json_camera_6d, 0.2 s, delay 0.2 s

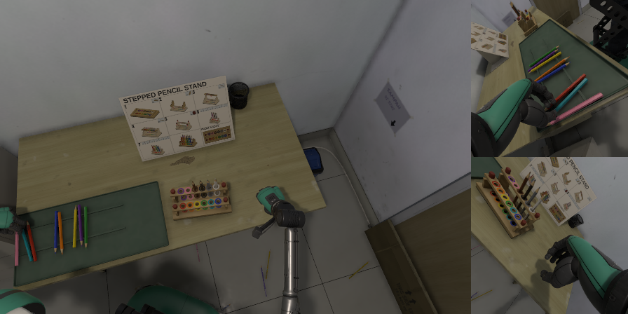R 108 172 1071, 9 38 92, -50 -78 37, 24, tips 15 27 124, 21 66 125, 4 66 126, -13 67 122, -28 69 110. L -809 272 1115, -7 53 85, -96 20 -20, 12, tips 15 -33 125, 24 -61 126, 6 -61 126, -10 -40 66, -22 -39 59. Base. Camera 1937, 1 -44 -90
{"right": {"position": [0.108, 0.172, 1.071], "rotation": [-0.862, 0.494, -0.114, -0.499, -0.784, 0.370], "gripper": 0.024, "thumb": [0.015, 0.027, 0.124], "index": [0.021, 0.066, 0.125], "middle": [0.004, 0.066, 0.126], "ring": [-0.013, 0.067, 0.122], "little": [-0.028, 0.069, 0.110]}, "left": {"position": [-0.809, 0.272, 1.115], "rotation": [0.275, 0.825, -0.495, -0.959, 0.198, -0.202], "gripper": 0.012, "thumb": [0.015, -0.033, 0.125], "index": [0.024, -0.061, 0.126], "middle": [0.006, -0.061, 0.126], "ring": [-0.010, -0.040, 0.066], "little": [-0.022, -0.039, 0.059]}, "base": [0.000, 0.000, 0.000]}

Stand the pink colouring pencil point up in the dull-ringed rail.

{"right": {"position": [0.108, 0.172, 1.071], "rotation": [-0.862, 0.494, -0.114, -0.499, -0.784, 0.370], "gripper": 0.024, "thumb": [0.016, 0.027, 0.124], "index": [0.021, 0.066, 0.125], "middle": [0.004, 0.066, 0.126], "ring": [-0.012, 0.066, 0.122], "little": [-0.028, 0.069, 0.110]}, "left": {"position": [-0.825, 0.276, 1.120], "rotation": [0.282, 0.825, -0.490, -0.955, 0.192, -0.227], "gripper": 0.012, "thumb": [0.015, -0.033, 0.125], "index": [0.024, -0.061, 0.126], "middle": [0.006, -0.061, 0.126], "ring": [-0.010, -0.041, 0.066], "little": [-0.021, -0.039, 0.059]}, "base": [0.000, 0.000, 0.000]}
